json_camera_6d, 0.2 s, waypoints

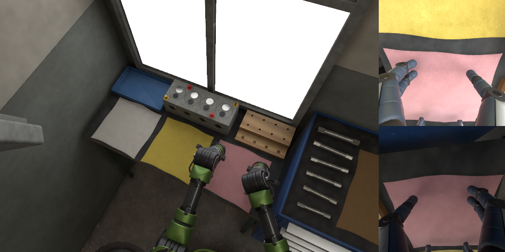R 274 232 1221, 7 43 90, -46 82 -36, 98, tips 0 -58 147, 12 57 148, -12 58 147. L 114 163 1269, 7 44 90, 52 -78 34, 96, tips 0 58 146, 12 -56 147, -12 -56 147. Base. Camera 1247, -7 -44 -90
{"right": {"position": [0.274, 0.232, 1.221], "rotation": [0.887, 0.385, -0.256, -0.457, 0.815, -0.356], "gripper": 0.098, "thumb": [0.000, -0.058, 0.147], "index": [0.012, 0.057, 0.148], "middle": [-0.012, 0.058, 0.147]}, "left": {"position": [0.114, 0.163, 1.269], "rotation": [-0.849, -0.444, 0.286, 0.523, -0.782, 0.338], "gripper": 0.096, "thumb": [0.000, 0.058, 0.146], "index": [0.012, -0.056, 0.147], "middle": [-0.012, -0.056, 0.147]}, "base": [0.000, 0.000, 0.000]}

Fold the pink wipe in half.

{"right": {"position": [0.274, 0.232, 1.221], "rotation": [0.887, 0.385, -0.256, -0.457, 0.815, -0.356], "gripper": 0.092, "thumb": [0.000, -0.053, 0.147], "index": [0.012, 0.052, 0.148], "middle": [-0.012, 0.053, 0.148]}, "left": {"position": [0.114, 0.164, 1.269], "rotation": [-0.849, -0.444, 0.286, 0.523, -0.782, 0.339], "gripper": 0.099, "thumb": [0.000, 0.059, 0.145], "index": [0.012, -0.058, 0.147], "middle": [-0.012, -0.058, 0.146]}, "base": [0.000, 0.000, 0.000]}
